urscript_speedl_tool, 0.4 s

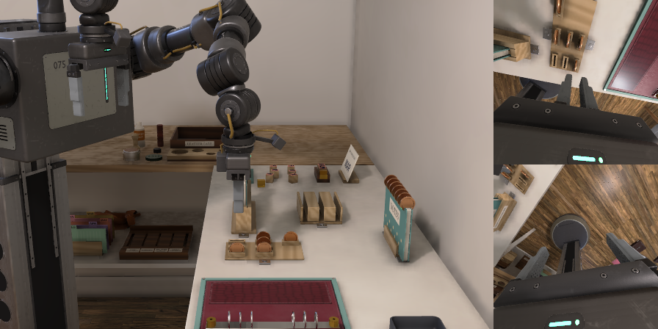R -283 228 1201, 0 100 0, -53 0 -85, 110. L -18 450 1236, 0 100 0, 0 0 -100, 16. Camera 570, 0 28 96, 100 0 0

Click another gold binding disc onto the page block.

speedl(in_tool([0.000, 0.000, 0.000, 0.00, 0.00, 0.00]), a=5) # right
rq_move(0) # right
speedl(in_tool([0.000, 0.003, 0.113, 0.00, 0.00, 0.00]), a=5) # left
rq_move(218) # left
